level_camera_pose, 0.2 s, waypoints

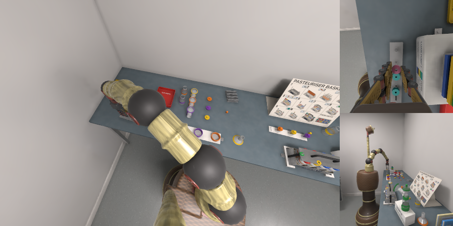R -321 809 431, 0 100 0, 27 0 96, 22. Base. Camera 891, 0 88 47, 100 -1 0
R420702358500600500527500596022 B500500500

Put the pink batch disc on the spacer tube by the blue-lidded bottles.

R420688358500600500527500596017
